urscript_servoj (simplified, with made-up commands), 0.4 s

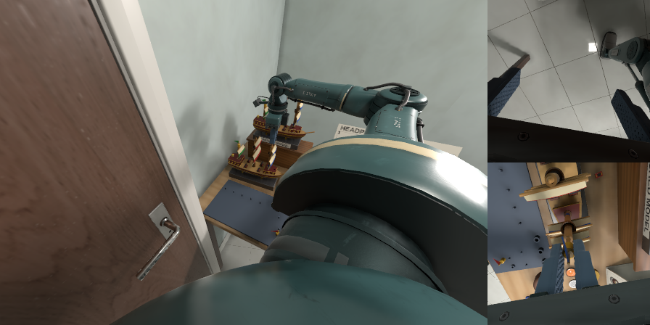R joints 41 92 -42 91 -89 89 162, 362 -563 254, -1 -1 -100, 30 -95 1, 13. L joints 81 132 -135 136 51 -53 15, 76 426 76, -1 1 -100, -1 -100 -1, 110. Torso joints 486. Base. Head -49 41. Camera 85 -63 621, 49 -57 -66, -75 -66 0
right: servoj([0.7169, 1.6049, -0.7379, 1.5872, -1.5539, 1.5559, 2.8340])
right: rq_move(224)
left: servoj([1.4129, 2.3079, -2.3519, 2.3817, 0.8861, -0.9257, 0.2671])
left: rq_move(0)
set_torso([0.486])
set_base([0.000, 0.000, 0.0000])
set_head([-0.8539, 0.7222])

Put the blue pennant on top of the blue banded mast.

right: servoj([0.7020, 1.6006, -0.7519, 1.5851, -1.5569, 1.5270, 2.8345])
right: rq_move(232)
